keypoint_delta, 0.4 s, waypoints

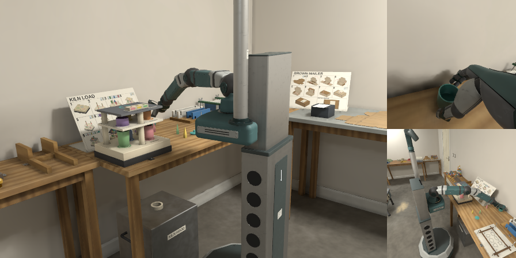R -287 493 2127, -50 86 12, -1 -14 99, 70, tips 15 5 124, 21 90 125, 4 89 125. Base. Camera 1326, -1 25 97, 100 3 0

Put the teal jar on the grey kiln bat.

R501500500500499506500502492t501506500i500494500m500495500 B500500500
